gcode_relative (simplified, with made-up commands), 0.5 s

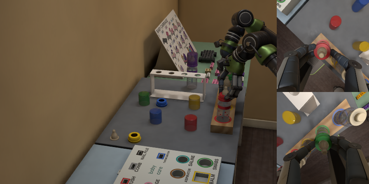R 388 -139 147, 0 -3 -100, -56 -83 2, 35, tips 0 -26 144, 12 26 147, -12 26 146. L 380 53 149, 22 23 -95, 64 -77 -4, 35, tips 0 25 145, 12 -26 146, -12 -27 146. Base. Camera 285 1402 831, 28 -85 -45, -96 -29 -5

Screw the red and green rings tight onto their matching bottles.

T1 G91 G1 X0.4 Y0.5 Z9.6 A-0.4 B0.0 C-10.3 S20.0
T2 G91 G1 X-0.2 Y1.7 Z-0.1 A0.4 B-0.2 C-46.4 S20.0
